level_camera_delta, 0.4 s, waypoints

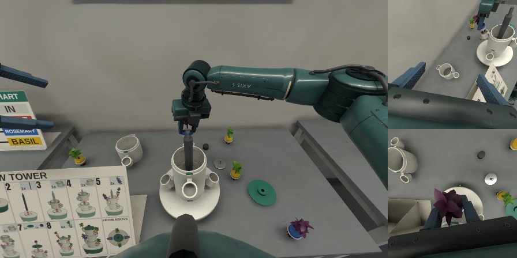R -24 353 402, -16 98 14, 95 11 28, 37. L -340 179 296, 46 67 59, 42 42 -80, 110. Base. Camera 623, 0 66 75, 100 0 0

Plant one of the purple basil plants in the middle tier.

R503503499498500500463 L500500500
